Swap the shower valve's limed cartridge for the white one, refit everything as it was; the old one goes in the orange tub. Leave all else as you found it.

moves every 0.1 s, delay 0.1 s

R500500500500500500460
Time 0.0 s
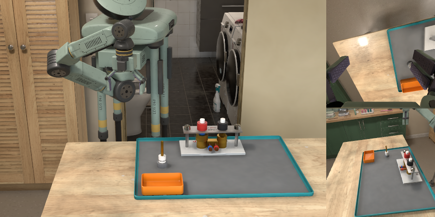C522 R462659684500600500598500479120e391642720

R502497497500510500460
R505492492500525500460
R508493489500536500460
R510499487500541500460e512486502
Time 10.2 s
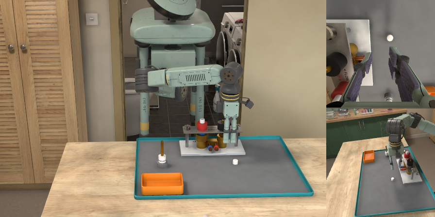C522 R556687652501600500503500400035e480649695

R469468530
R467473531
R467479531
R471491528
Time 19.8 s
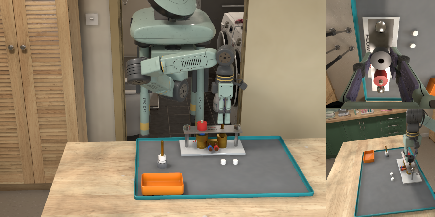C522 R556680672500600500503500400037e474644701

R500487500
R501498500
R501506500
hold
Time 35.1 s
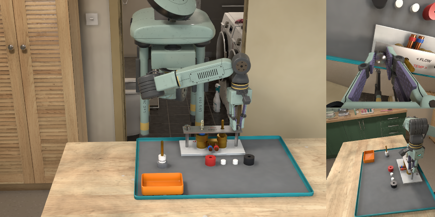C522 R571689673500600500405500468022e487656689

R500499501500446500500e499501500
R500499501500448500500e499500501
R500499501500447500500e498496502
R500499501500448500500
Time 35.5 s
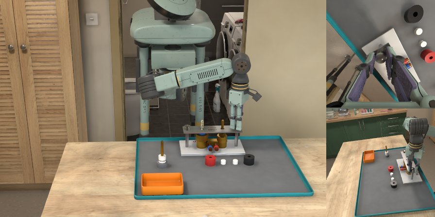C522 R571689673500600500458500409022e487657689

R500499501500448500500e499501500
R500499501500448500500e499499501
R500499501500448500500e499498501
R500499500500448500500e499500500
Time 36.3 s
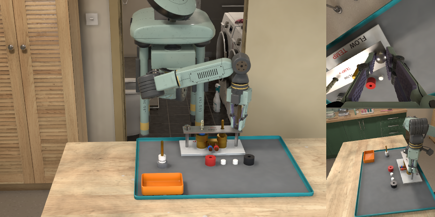C522 R571689673500600500595500470022e487656689

R500500500500448500500
R500500500500448500500e500500500
R500500500500450500500e500500500
R501500500500459500500e500501500
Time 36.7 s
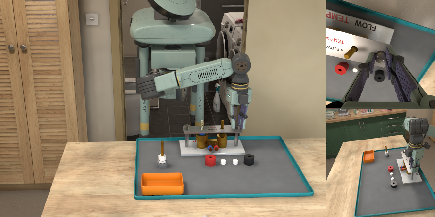C522 R571689673500600500593500538022e487657689

R501500500500470500511e498494503
R501500500500484500500
hold
R500500500
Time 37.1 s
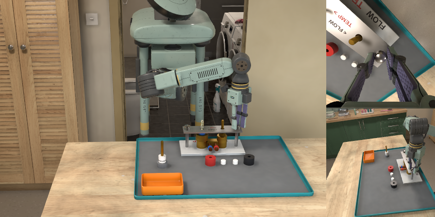C522 R571689673500600500572500569030e486655690

R499500500500504499500
R499500500500523500500
R500500500500543500500e497482509
R500499500500553500500
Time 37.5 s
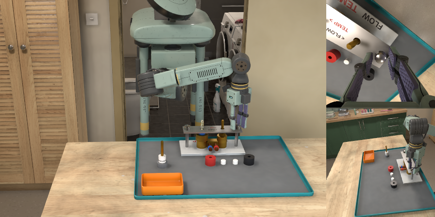C522 R571689673500600500587500549033e486654690

R500499500500554500500
R500500500500555500500e499494503
R500500500500554499500e499504498
R500500500500555499500e499502499
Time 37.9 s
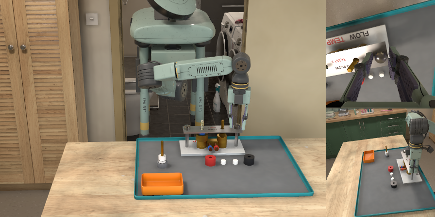C522 R571689673500600500595500470033e485647694

R499500500500554500500e500503498
R500500501500554500500
R500500500501553500500e500500500
R500499500500554500500e500503499
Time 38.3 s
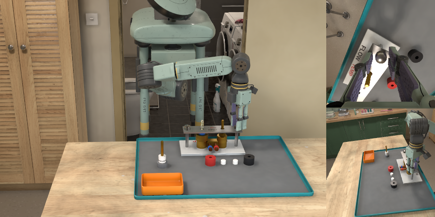C522 R571689673500600500542500409033e485647694

R500501500500554500500e500503499
R500500500500555500500e500498501
R500500500500555500500e500499500
R500500500500554500500e500503499
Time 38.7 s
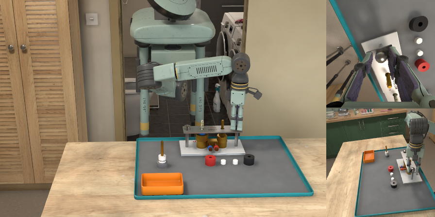C522 R571689673500600500453500412033e485648694

R501500500500555500500e500501500
R501500500500554500500e500499500
R500500501500555500500e500498501
R500500500500554500500e500503499
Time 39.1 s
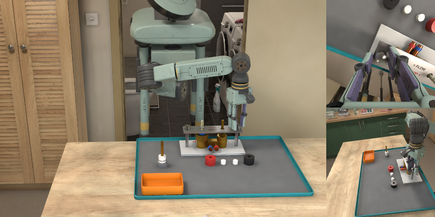C522 R571689673500600500406500465033e485648694

R500500499500555500500e500498501
R500500500500555500500e500499500
R500499500500554500500e500500500
R500500500500554500500e500502499
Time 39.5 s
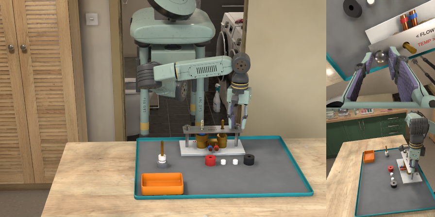C522 R571689673500600500416500554033e485648694

R500500500500551500466
R500500500500532500500
R500500500500511500500
hold
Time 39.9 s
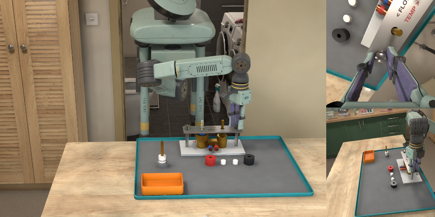C522 R571689673500600500452500587024e485645695

hold
hold
hold
hold
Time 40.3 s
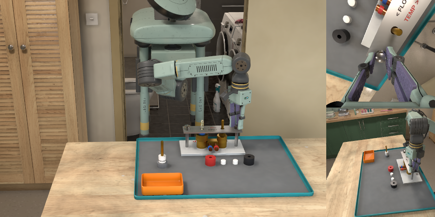C522 R571689673500600500452500588022e485645695

R500500500500496500500
R500500500500476500500e501513493
R500500500500456500500
R500500500500447500500
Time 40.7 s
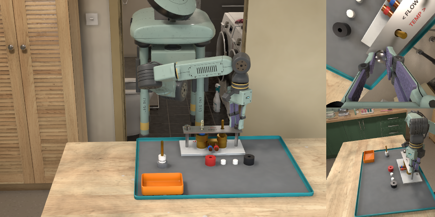C522 R571689673500600500432500573022e485648694

R500500500500446500500
R500500500500447500500
R500500500500445500500e502508496
R500500500500445500500
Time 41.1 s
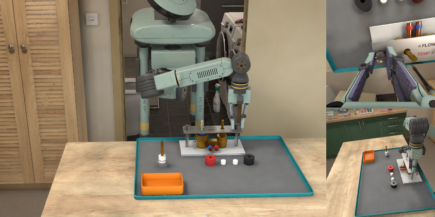C522 R571689673500600500400500500022e486656690

R500500500500446500500e500498501
R500500500500446500500
R500500500500447500500e500497501
R500500500500446500500
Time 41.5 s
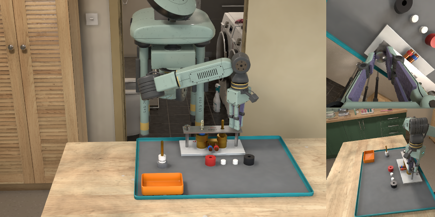C522 R571689673500600500432500426022e487657689

R501500500499446500500e500500500
R501500500499446500500e500498501
R501500500500446500500e499498501
R501500500500446500500e499498501
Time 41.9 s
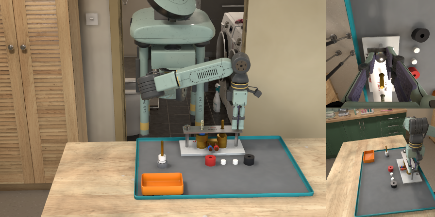C522 R570689673500600500508500400022e487657689

R501500501499446500500e499498501
R501500501500446499500e499500500
R501500501500445499500e499498501
R501500501500445499500e499501500
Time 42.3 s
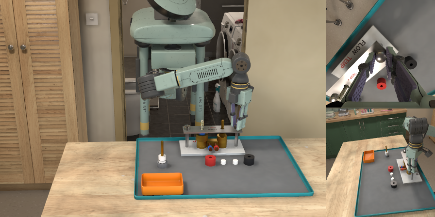C522 R570689673500600500579500438022e487656689

R501500501500445500500e499499501
R501500501500445499500e499501500
R501500501500446499500e500503499
R500500501500446499500e499500500
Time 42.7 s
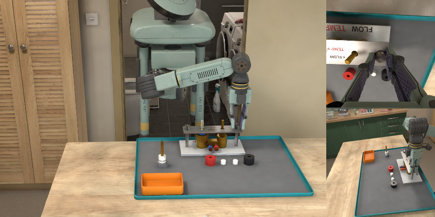C522 R571689673500600500599500517022e487656689

R500500501500449499500
R500500501500469499500
R500500501500489500500
hold
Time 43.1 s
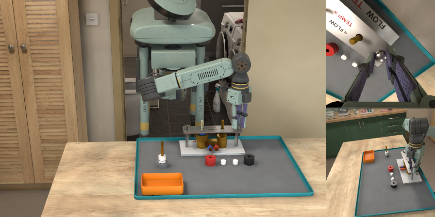C522 R571689673500600500573500569022e487658689

hold
R500500501500500500511
hold
hold
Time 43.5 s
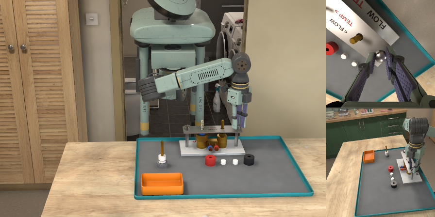C522 R571689673500600500572500570026e487658688

hold
R500500500500505500500
R499500500500524500500
R499500500500543500500
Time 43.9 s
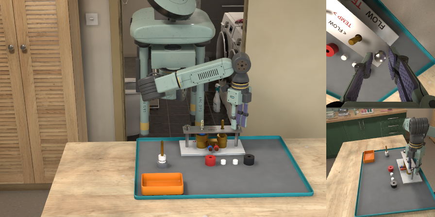C522 R571689673500600500578500563033e487658689

R500500500500551499500e495481510
R500500500500554499500
R500500500501555500500
R500499500501555500500e499491504
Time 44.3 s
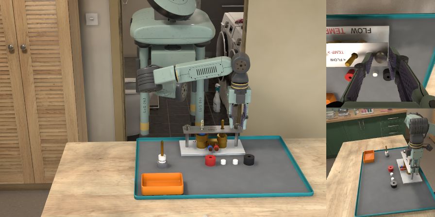C522 R571689673500600500598500481033e485648694

R500500500500555500500e499497501
R500501500500553500500e499501500
R500500500500555500500e499499501
R500499500500555500500e499501500
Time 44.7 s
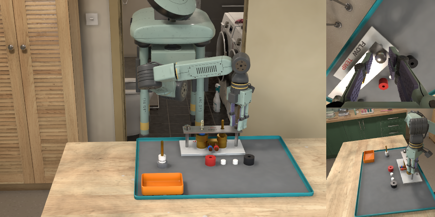C522 R571689673500600500551500414033e485648694

R500500501500554500500e500503499
R500501501500554500500e500500500
R500500500500555500500e500499500
R500499500500554500500e500498501
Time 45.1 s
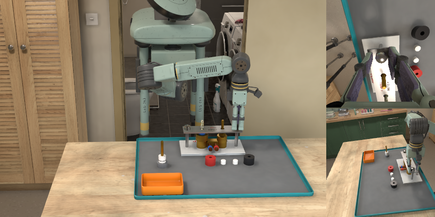C522 R571689673500600500481500402033e485648694

R500500500500553500500e500502499
R500500500500555500500e500498501
R501500500500554500500e500500500
R501500500500555500500e500500500
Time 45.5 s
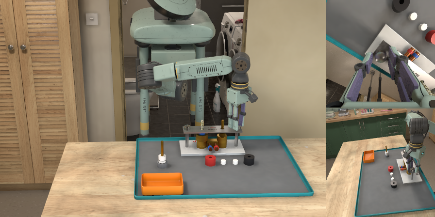C522 R571689673500600500410500456033e485648694

R500500499500554500500e500502499
R500500499500553500500e499499501
R500500500500553500500e500499501
R500500500500554500500e500502499
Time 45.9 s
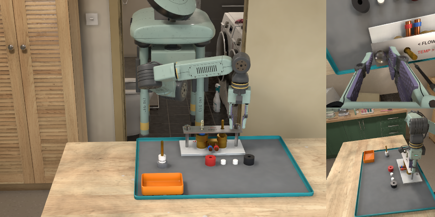C522 R571689673500600500404500527033e485647694

R500500500500554500500e500500500
R500500500500551500500
R500500500500531500500
hold
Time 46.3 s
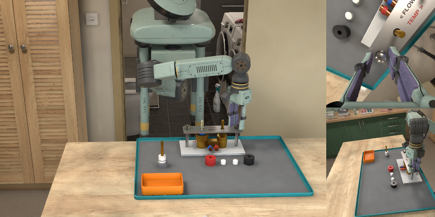C522 R571689673500600500448500586033e485646695

hold
R500500500500500500466
hold
R500500500
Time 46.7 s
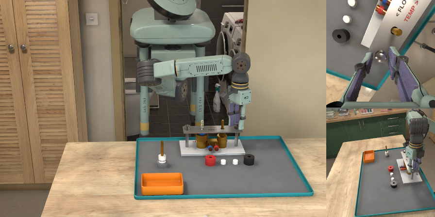C522 R571689673500600500452500588031e485645696

hold
hold
hold
hold
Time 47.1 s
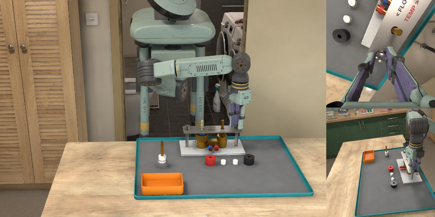C522 R571689673500600500452500588023e485645696

hold
R500500500500496500500
R500500500500477500500
R500500500500457500500e501519489
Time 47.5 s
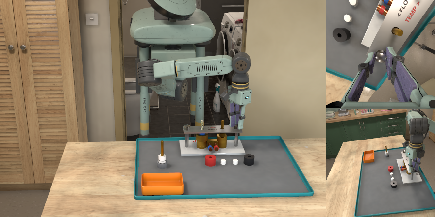C522 R571689673500600500445500584023e485645695

R500500500500448500500
R500500500500447500500
R500500500500446500500
R500500500500445500500e503511495
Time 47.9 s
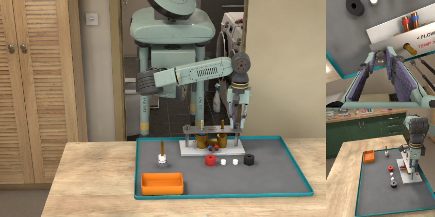C522 R571689673500600500402500521023e486653691

R500500500500446500500e501505498
R500500500500445500500e500500500
R500500500500445500500e500500500
R500500500500447500500e500498501
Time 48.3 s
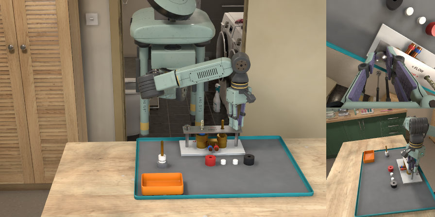C522 R571689673500600500425500434022e486656690

R500500500500445500500e500500500
R500500500500446500500e501504498
R501500500499446500500e500500500
R501500500499445500500e500500500
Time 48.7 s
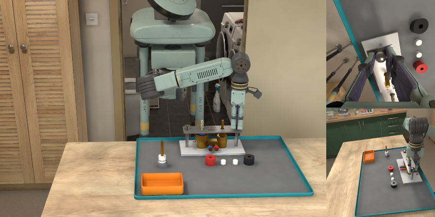C522 R570689673500600500487500401022e486657689

R501500500500445500500e500500500
R501500500500445500500e500500500
R501500501500445499500e499498501
R501500501500446499500e499500500
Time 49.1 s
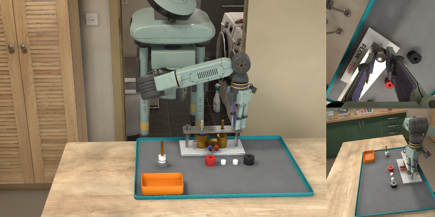C522 R570689673500600500565500424022e487656689

R501500501500445499500e499498501
R501500501500445499500e499499501
R501500501500446499500e499499501
R501500501500446499500
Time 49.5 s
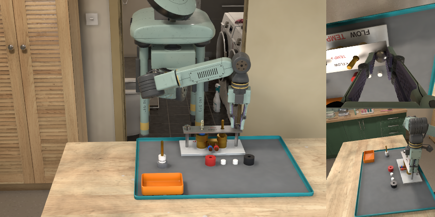C522 R571688673500600500600500507022e487655690

R501500501500446499500e499503499
R500500501500449499500e499500500
R500500501500468499500
hold
